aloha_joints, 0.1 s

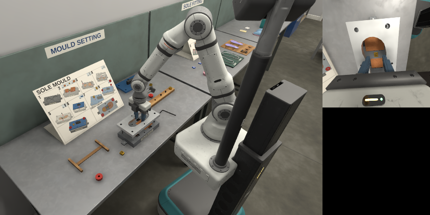R joints -40 21 128 0 31 -62, 367 259 95, -1 0 -100, -98 -21 1, 36. Torso joints 478. Base. Camera -323 750 885, 56 -52 -64, -64 -77 6
[-0.700, 0.375, 2.233, 0.007, 0.540, -1.089, 0.33, 0.478, 0.000, 0.000, 0.000]

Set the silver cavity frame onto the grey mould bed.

[-0.700, 0.378, 2.236, 0.007, 0.533, -1.089, 0.55, 0.478, 0.000, 0.000, 0.000]
